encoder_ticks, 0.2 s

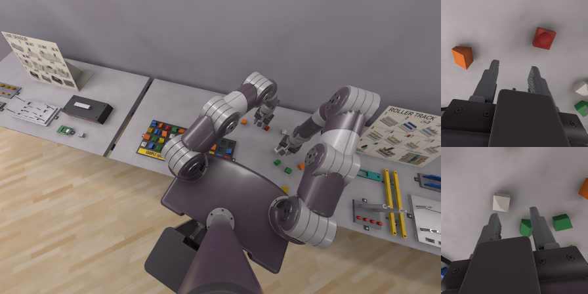R joints -4 69 -7 113 -4 5 18, 426 -162 70, 1 -1 -100, -17 -99 0, 48. L joints -19 69 13 64 0 34 8, 522 27 71, -1 0 -100, -19 -98 0, 48. Torso joints 886. Base. Camera -6 26 886, 32 17 -93, 47 -88 0
1997,2833,1965,3336,1998,2100,2257,48,1827,2837,2195,2778,2047,2433,2143,48,886,0,0,2048

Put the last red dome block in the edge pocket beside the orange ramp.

2072,2852,1948,3266,2035,2168,2031,48,1792,2941,2126,2639,2047,2529,2167,48,886,0,0,2048
